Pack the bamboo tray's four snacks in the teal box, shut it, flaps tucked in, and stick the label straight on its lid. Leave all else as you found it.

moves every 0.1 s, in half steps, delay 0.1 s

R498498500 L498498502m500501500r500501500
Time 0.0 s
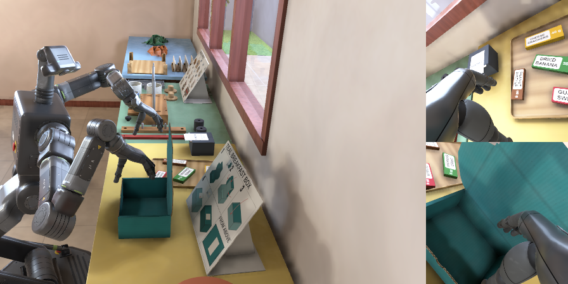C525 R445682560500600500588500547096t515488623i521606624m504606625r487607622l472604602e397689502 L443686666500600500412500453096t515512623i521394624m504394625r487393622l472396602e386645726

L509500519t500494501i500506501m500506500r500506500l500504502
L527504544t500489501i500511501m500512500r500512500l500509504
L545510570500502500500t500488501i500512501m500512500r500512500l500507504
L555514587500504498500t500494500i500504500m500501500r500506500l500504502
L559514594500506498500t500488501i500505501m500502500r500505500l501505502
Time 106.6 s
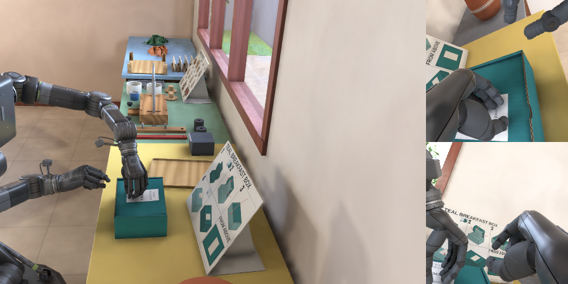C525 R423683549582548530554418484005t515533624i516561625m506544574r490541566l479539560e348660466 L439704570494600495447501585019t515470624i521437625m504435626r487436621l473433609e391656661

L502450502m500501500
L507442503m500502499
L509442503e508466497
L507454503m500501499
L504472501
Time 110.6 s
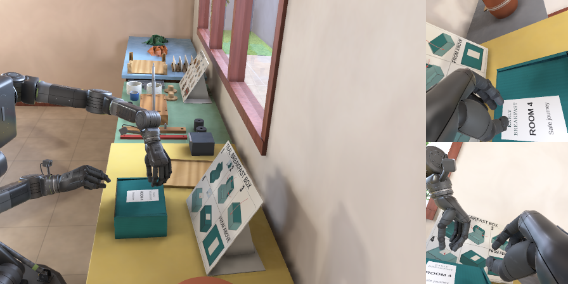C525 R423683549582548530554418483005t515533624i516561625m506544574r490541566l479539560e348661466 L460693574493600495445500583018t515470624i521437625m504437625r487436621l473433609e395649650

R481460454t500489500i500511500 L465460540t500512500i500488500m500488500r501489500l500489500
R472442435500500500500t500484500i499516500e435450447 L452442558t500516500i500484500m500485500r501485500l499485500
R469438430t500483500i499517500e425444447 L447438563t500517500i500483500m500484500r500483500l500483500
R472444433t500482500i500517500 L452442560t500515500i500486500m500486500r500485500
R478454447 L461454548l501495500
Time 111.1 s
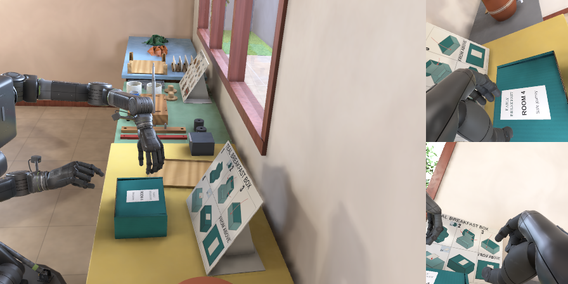C525 R418671535582548530554418483038t515511625i515583626m506544574r490541566l479539560e333650455 L450681586494600495445501583061t515491624i521415625m504415625r487414622l473412609e391645668

R489472467 L478472528l500498500
R496486486 L490488512500500502500m500498500l500498499
hold
hold
hold
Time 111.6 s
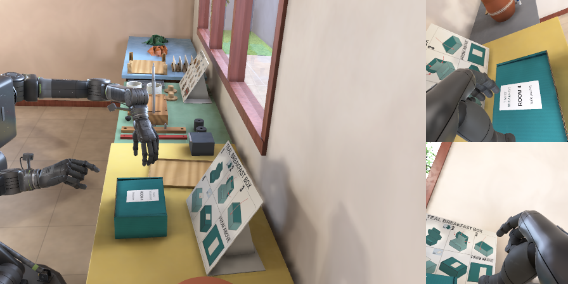C525 R417668530582548530554418483048t515504625i515589626m506544574r490541566l479539560e327648452 L447678589493600495445500583070t515496624i521411625m504411625r488410621l474412609e390644672

R496498503 Ll499496499
hold
R497500505
hold
hold
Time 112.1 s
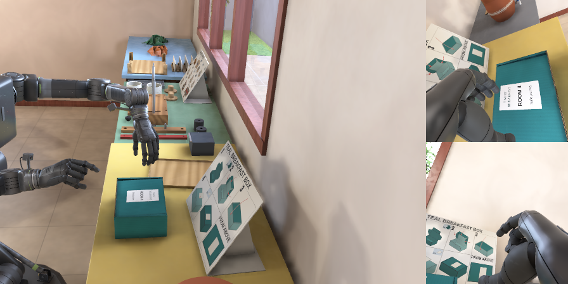C525 R416668531582548530554418483048t515504625i515589626m506544574r490541566l479539560e328648452 L447678589493600495445500583070t515496624i521411625m504411625r488410621l473408608e390644672

hold
hold
hold
hold
hold
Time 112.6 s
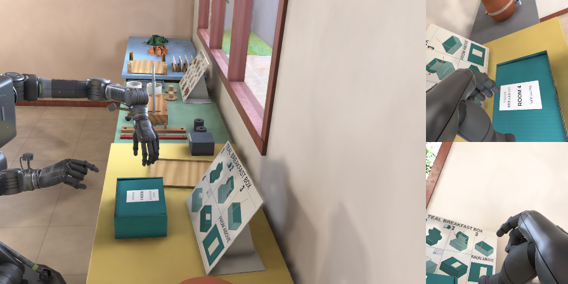C525 R416668531582548530554418483048t515504625i515589626m506544574r490541566l479539560e328648452 L447678589493600495445500583070t515496624i521411625m504411625r488410621l473408608e390644672

hold
hold
hold
hold
hold
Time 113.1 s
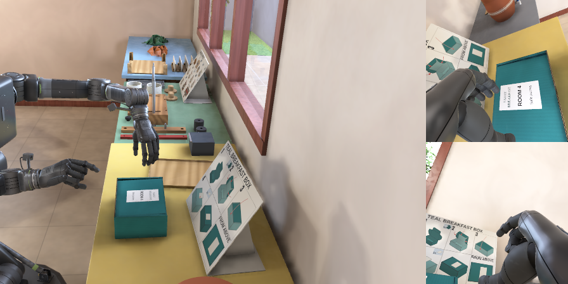C525 R416668531582548530554418483048t515504625i515589626m506544574r490541566l479539560e328648452 L447678589493600495445500583070t515496624i521411625m504411625r488410621l473408608e390644672

done
